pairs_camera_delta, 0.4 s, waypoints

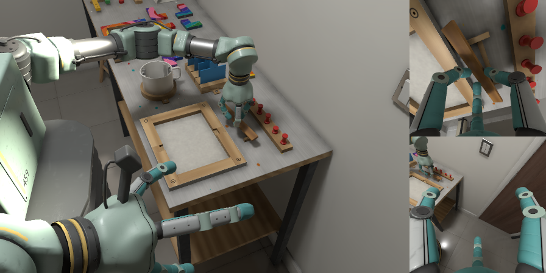R -12 105 447, 72 -3 70, 50 73 -47, 142, tips 0 -82 147, 71 41 147, -71 41 147. L 98 -59 1085, 1 69 72, 85 -38 36, 27, tips 0 22 146, 18 -12 146, -18 -12 146. Base. Camera 790, 1 -70 -72

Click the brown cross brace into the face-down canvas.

R: position x=+0 y=+1 z=+0 rotation rx=+0.0 ry=+0.1 rz=+0.0 | L: position x=-32 y=+9 z=-12 rotation rx=+0.2 ry=-13.8 rz=-15.3 grip=-16 thumb thumb_x=+0 thumb_y=-4 thumb_z=-1 index index_x=-2 index_y=+2 index_z=-1 middle middle_x=+2 middle_y=+2 middle_z=-1 | base forward=+0 left=+0 turn_left=+0.0
